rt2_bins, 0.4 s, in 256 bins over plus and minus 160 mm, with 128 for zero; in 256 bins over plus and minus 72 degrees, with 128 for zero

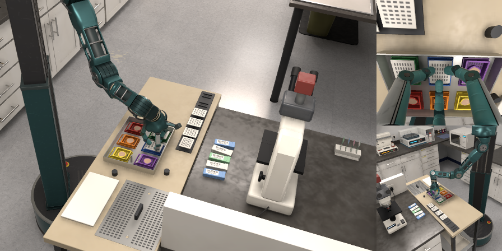R 338 -391 930, 1 0 -100, -85 -52 -1, 25, tips 0 -19 153, 18 10 153, -20 12 152. Base. Camera 93 -1601 2136, 22 71 -66, 97 -23 8

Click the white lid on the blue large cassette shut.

0 128 128 135 128 128 128 203 128 122 128 132 131 128 126 130 128 128 128 128
